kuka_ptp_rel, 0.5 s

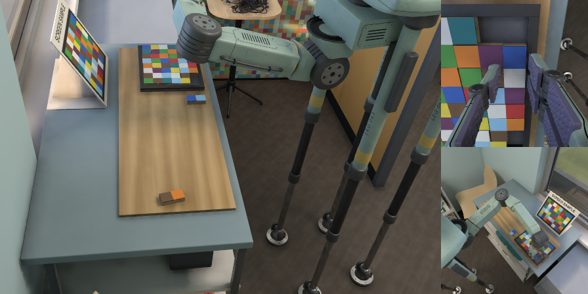R joints 1 104 85 110 75 91 -9, 472 -389 58, 0 1 -100, -98 21 0, 32. Torso joints 583. Base. Camera 943 936 879, -32 -68 -66, -93 35 9

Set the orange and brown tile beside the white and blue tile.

PTP_REL {A1 -12.34, A2 -1.09, A3 -3.95, A4 7.53, A5 -0.58, A6 1.86, A7 13.30}
GRIP(37.9)
